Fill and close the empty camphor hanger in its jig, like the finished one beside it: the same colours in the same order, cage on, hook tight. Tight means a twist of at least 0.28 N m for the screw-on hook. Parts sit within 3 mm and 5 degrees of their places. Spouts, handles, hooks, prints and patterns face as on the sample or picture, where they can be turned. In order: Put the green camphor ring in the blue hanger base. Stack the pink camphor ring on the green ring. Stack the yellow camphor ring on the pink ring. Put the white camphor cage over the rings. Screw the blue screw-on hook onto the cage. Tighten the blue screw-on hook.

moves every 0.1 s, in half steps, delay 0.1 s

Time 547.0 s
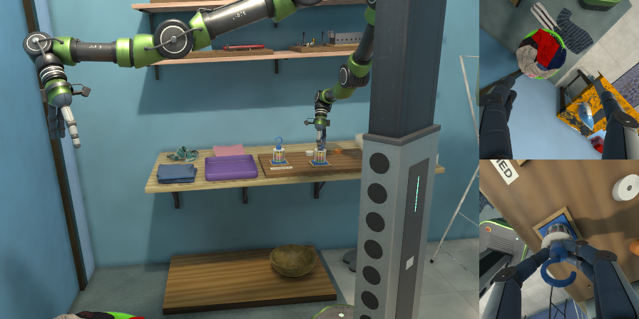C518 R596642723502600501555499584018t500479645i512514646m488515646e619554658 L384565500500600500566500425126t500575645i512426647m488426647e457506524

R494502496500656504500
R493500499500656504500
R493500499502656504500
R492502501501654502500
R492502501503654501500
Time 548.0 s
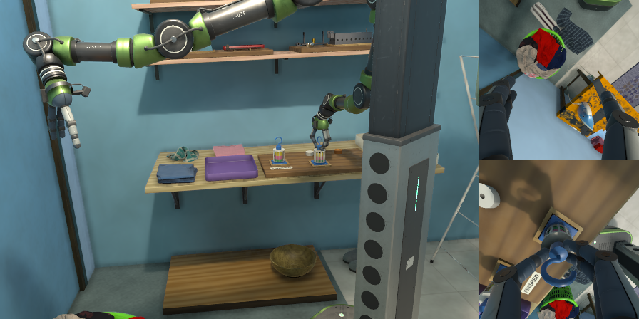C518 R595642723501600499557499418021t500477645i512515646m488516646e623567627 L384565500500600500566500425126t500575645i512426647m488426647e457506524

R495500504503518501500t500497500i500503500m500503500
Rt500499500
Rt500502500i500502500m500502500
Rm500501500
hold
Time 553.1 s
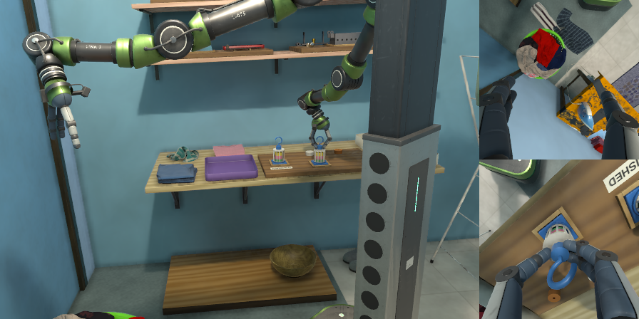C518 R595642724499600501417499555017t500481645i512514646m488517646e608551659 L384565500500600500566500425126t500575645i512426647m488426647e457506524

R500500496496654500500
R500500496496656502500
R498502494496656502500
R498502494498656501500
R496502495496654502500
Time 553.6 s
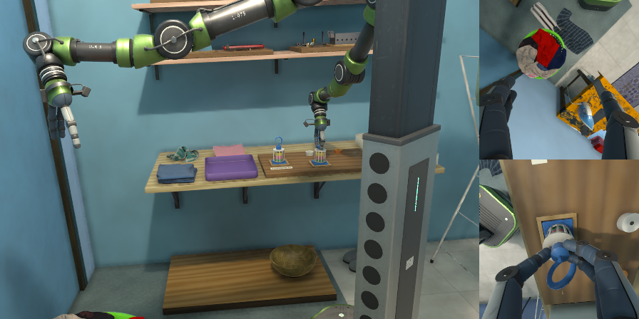C518 R596642724500600501504499600017t500481645i512514646m488517646e614548665 L384565500500600500566500425126t500575645i512426647m488426647e457506524

R496502495496654502500
R494502496499654503500
R494502496499656503500
R494502496499656503500
R495502498499656503500
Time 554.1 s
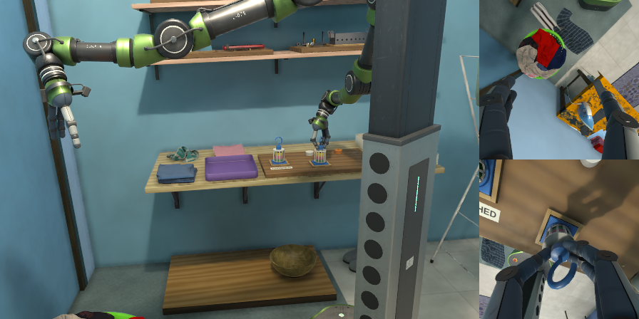C518 R595642723502600500592498539017t500481645i512514646m488517646e622560647 L384565500500600500566500425126t500575645i512426647m488426647e457506524

R495502498501654502500
R494502500501654502500
R494502500503652503500t500507498i500494499m500493498
R494500502503638503500t500503499i500498499m500497499
R494500502505618502500t500499500i500501500m500501500
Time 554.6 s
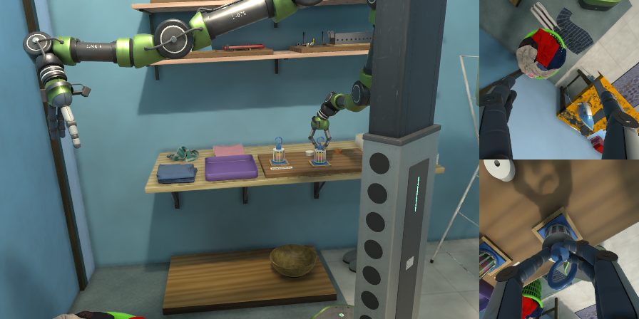C518 R595642723501600498581498441018t500481645i512515646m488517646e623566630 L384565500500600500566500425126t500575645i512426647m488426647e457506524

R495500504505582502500t500498500i500502500m500502500
R495500504t500497500i500503500m500503500
Rt500497500i500503500m500503500
Rt500498500i500503500
Rt500500499i500503500
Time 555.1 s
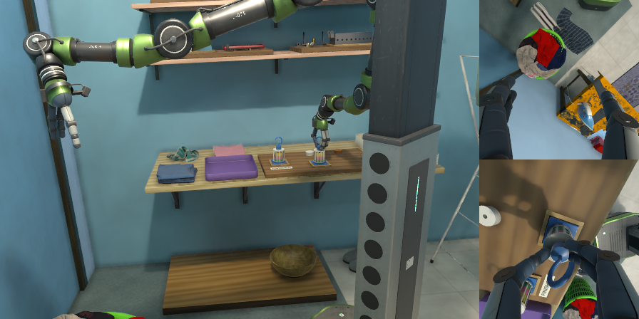C518 R595642724500600500547500412025t500477645i512518646m488521647e623567627 L384565500500600500566500425126t500575645i512426647m488426647e457506524

Rt500501500
R497502499500498500500i500501500
R497502499499474498500t500499501i500503500m500501500
R497502499497446499500
R497502499499408498500m500501500
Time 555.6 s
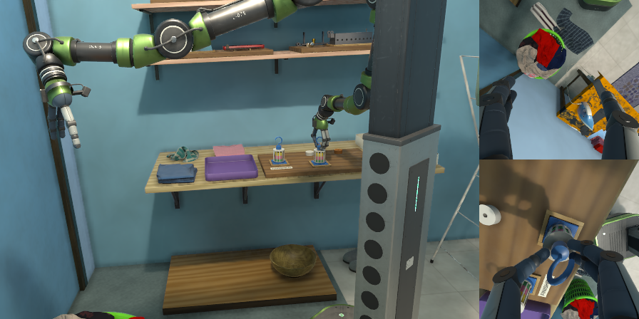C518 R595642723500600500552500415028t500477645i512521646m488522647e623567627 L384565500500600500566500425126t500575645i512426647m488426647e457506524

R497502499500378500500t500499500m500501500
R496500500501358502500
R494500502501350502500
R494500502499348503500
R494500502499346503500
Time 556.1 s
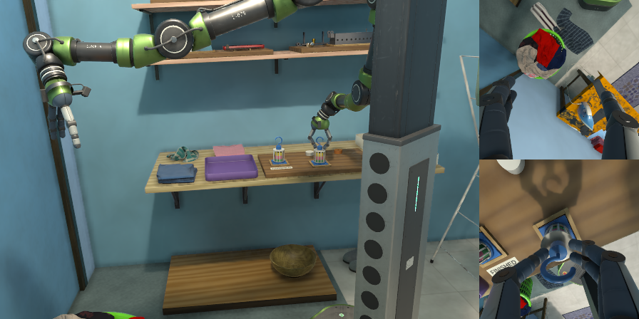C518 R595642723501600500600499491030t500476645i512523646m488523647e623563639 L384565500500600500566500425126t500575645i512426647m488426647e457506524

R496500500499346503500
R497500499499346503500
R499500498498348501500
R499500498498348501500
R497500497497348499500
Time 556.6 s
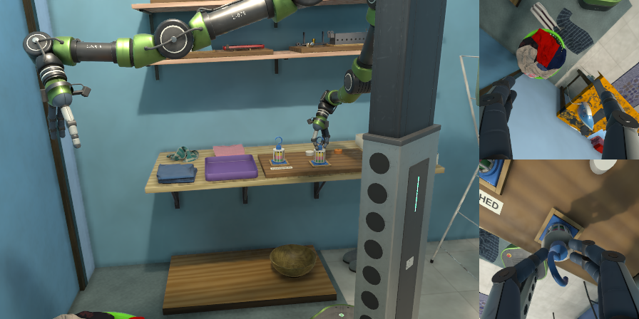C518 R595642723500600501567499574030t500476645i512523646m488523647e620556655 L384565500500600500566500425126t500575645i512426647m488426647e457506524

R497500497497346499500
R497500497497346499500
R497500499497346499500
R497500499497348499500
R498500501499348498500
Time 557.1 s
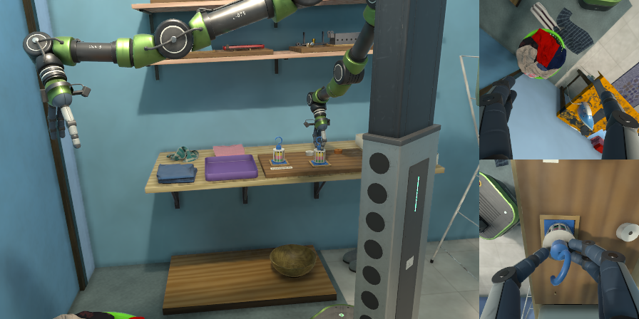C518 R595642723499600501461499592030t500476645i512523646m488523647e610547666 L384565500500600500566500425126t500575645i512426647m488426647e457506524

R498502501499346498500
R500502500499346498500
R500502500499346498500
R500500500501348497500
R497500499501348497500
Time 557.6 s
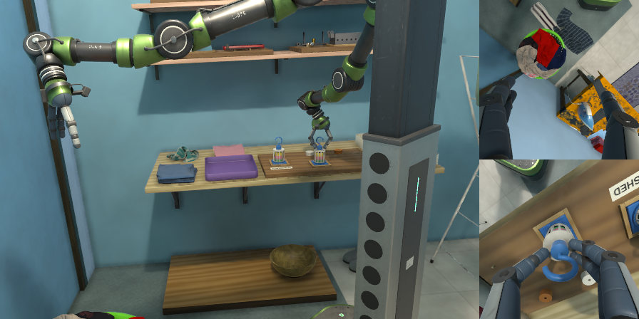C518 R595642724499600500403499524030t500476645i512523646m488523647e609554656 L384565500500600500566500425126t500575645i512426647m488426647e457506524

R497500499501348497500
R497502499501346497500
R498502501502346499500
R498502501502346499500
R498502501503350501500t500503500i500498500m500496500
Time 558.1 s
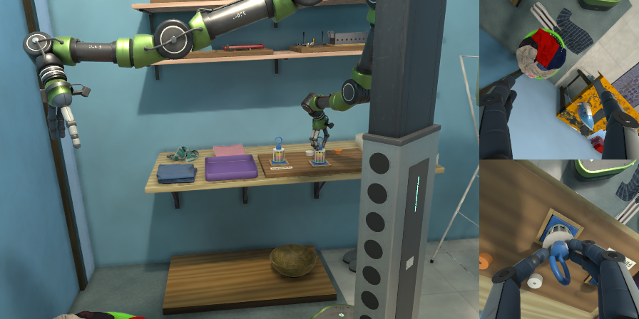C518 R595642723499600498429498429030t500476645i512523646m488523647e615563637 L384565500500600500566500425126t500575645i512426647m488426647e457506524

R498502501504364500500t500505500i500496500m500495500
R499502503504386500500m500495500
R497502503504446500500t500499500i500496500m500495500
R497502503503510501500t500499500i500496501m500495500
R496502502500572500500i500496501m500500499
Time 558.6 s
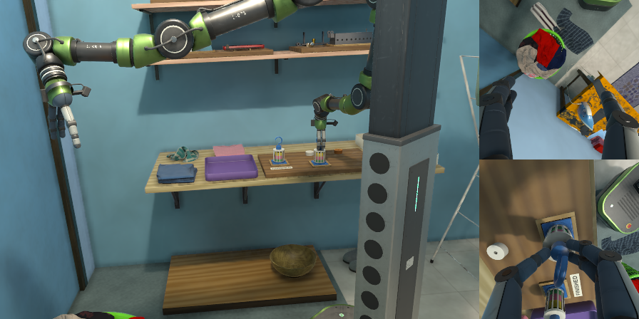C518 R595642724500600499494499400023t500478646i512518646m488518647e621567627 L384565500500600500566500425126t500575645i512426647m488426647e457506524

R496502502500612500500i500495500
R497502503501634497500i500497500m500501500
R500502504501646497500t500505499i500498499m500496500
R502502504501652497500t500509497i500495497m500492498
R501502502501654497500t500512496i500492497m500490497
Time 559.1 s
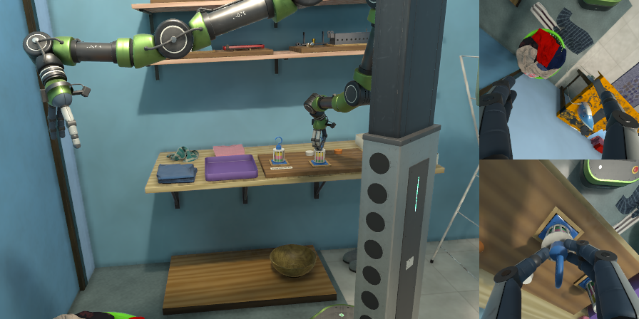C518 R595642724498600499422498438019t500479645i512516647m488516646e615563637 L384565500500600500566500425126t500575645i512426647m488426647e457506524

R501502502498654496500i500491497
R502502499498654496500t500509497
R502500499497654497500m500493498
R503502497497656497500
R501500497497656497500
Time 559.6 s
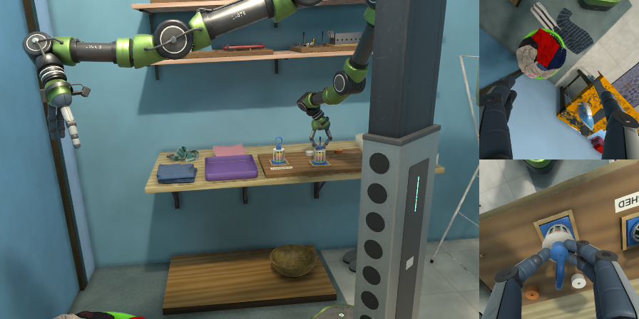C518 R595642724499600501403498525018t500480645i512515646m488515646e609556652 L384565500500600500566500425126t500575645i512426647m488426647e457506524

R501500497497654499500
R500500496496654500500
R500502494496654500500
R500502494496656502500
R500502494496656502500
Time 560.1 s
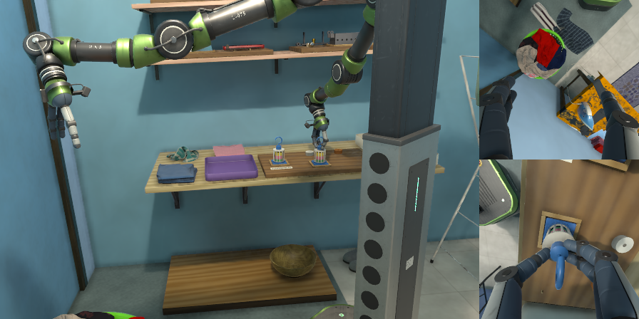C518 R596642724500600502482499598018t500480645i512515646m488515646e612547666 L384565500500600500566500425126t500575645i512426647m488426647e457506524

R498502494496654502500
R496502495496654502500
R494502496497654503500
R494502496499654503500
R494502496499654503500
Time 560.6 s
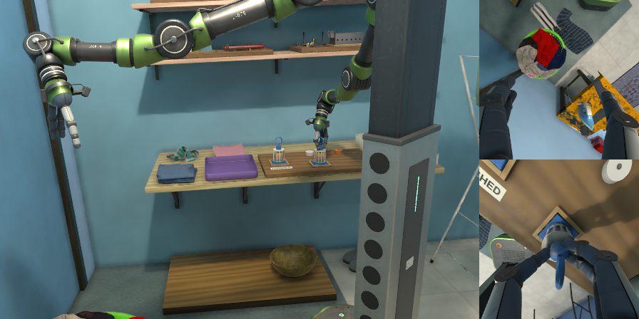C518 R596642723501600501568499574018t500480645i512515646m488515646e619553659 L384565500500600500566500425126t500575645i512426647m488426647e457506524

R494502496499654503500
R492502497502656504500
R493502499502656504500
R493502499502654504500
R494502500502650504500t500508498i500492498
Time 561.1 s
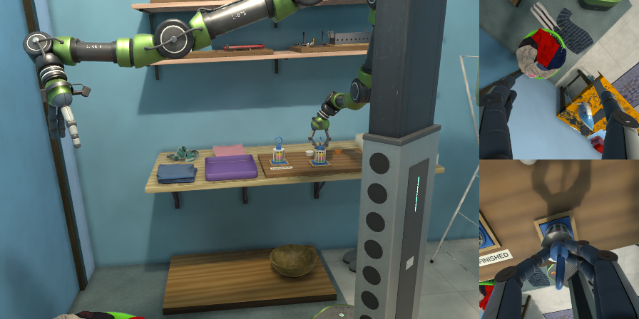C518 R595642723502600499595498470018t500480645i512515646m488515646e623564636 L384565500500600500566500425126t500575645i512426647m488426647e457506524

R494500502503638503500t500504499i500496499m500497499
R495500504505620502500t500499500i500501500m500501500
R495500504505586502500t500498500i500502500m500502500
R495500504504552500500t500498500i500503500m500503500
R495500504t500497500i500504500m500504500
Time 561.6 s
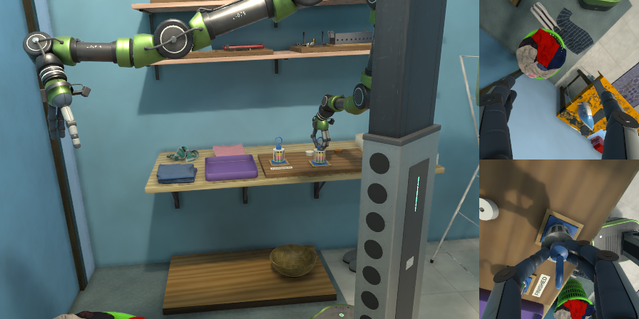C518 R595642723500600500550500413023t500477645i512517647m488518647e623567627 L384565500500600500566500425126t500575645i512426647m488426647e457506524

hold
R496502502500502500500t500500499
Rt500501500i500503500m500503500
Ri500503500m500503500
R498502501500498500500t500500501
R497502499500480500500
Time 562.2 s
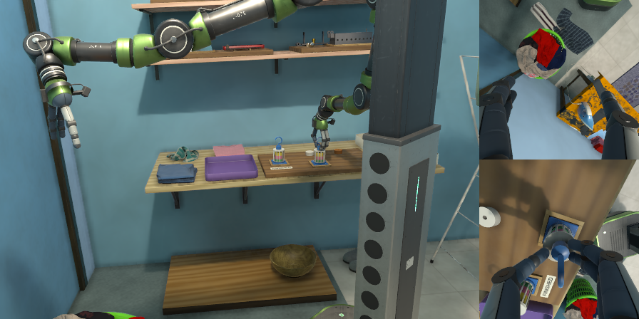C518 R595642724500600500547500411028t500476645i512522647m488522647e623567627 L384565500500600500566500425126t500575645i512426647m488426647e457506524

R497500499500454500500t500499500
R499500498499422498500
R498500501500394500500
R496502500500374500500
R496502502501362502500
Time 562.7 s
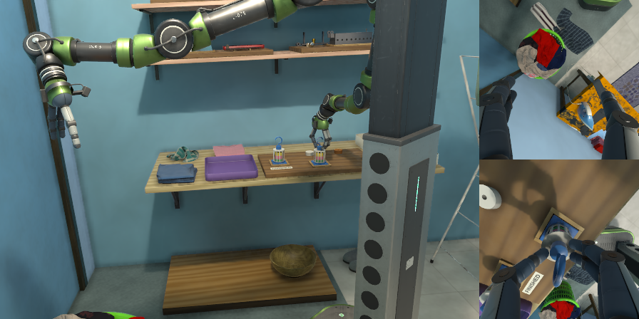C518 R595642723501600499578499438030t500475645i512523647m488523647e623566632 L384565500500600500566500425126t500575645i512426647m488426647e457506524

R494500502501358502500
R496500502501358502500
R496500500499358503500
R497500499499358503500
R497500499498358501500
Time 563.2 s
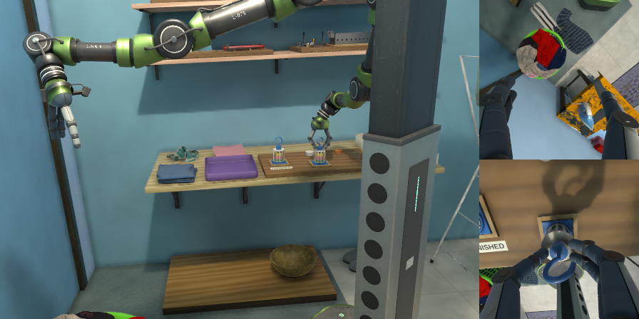C518 R595642723501600500596499527030t500475645i512523647m488523647e622560648 L384565500500600500566500425126t500575645i512426647m488426647e457506524

R497500499498360501500
R497500499498360501500
R497500499498360501500
R497500499497358499500
R497500497497358499500
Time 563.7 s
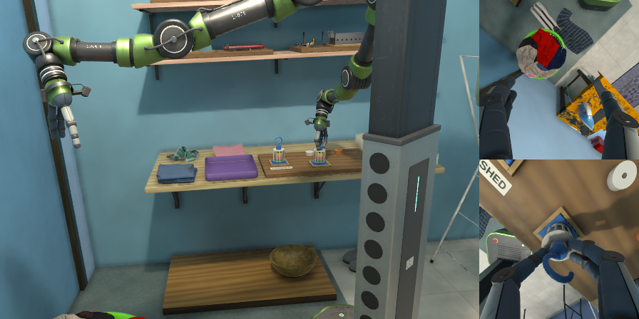C518 R596642723500600501543499590030t500475645i512523647m488523647e617551661 L384565500500600500566500425126t500575645i512426647m488426647e457506524

R497500499497358499500
R497500499497360499500
R497502499499360498500
R497502499499360498500
R499502498499358498500
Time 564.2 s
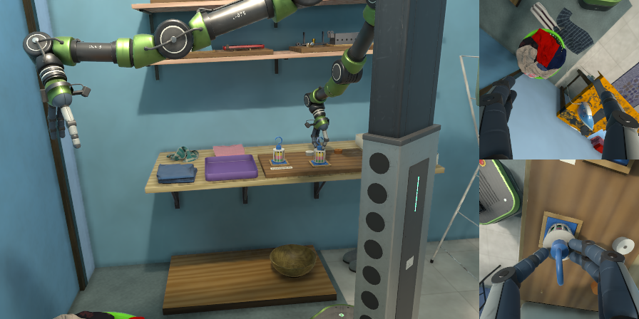C518 R596642723499600500444499583030t500475645i512523647m488523647e609548664 L384565500500600500566500425126t500575645i512426647m488426647e457506524

R500500500499358498500t500501500i500498500m500498500
R500502500499370498500t500505500i500495500m500495500
R500502500501388497500i500495500m500495500
R498504501501436497500t500504500i500495500m500495500
R498504501501496497500t500505500i500499500m500495500
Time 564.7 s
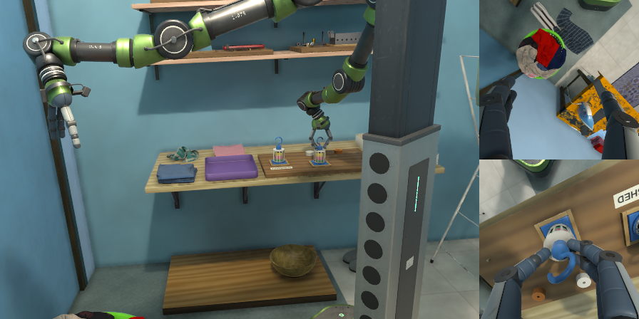C518 R596642723500600500401500510023t500479645i512520647m488519647e609557650 L384565500500600500566500425126t500575645i512426647m488426647e457506524

R498504501500554500500t500501500i500499500m500499500
R498504501500598500500t500504498i500495498m500497498
R498502501500620500500t500508496i500492497m500493497
R500502500499632498500t500510496i500491497m500492497
R499500498497634499500i500492498
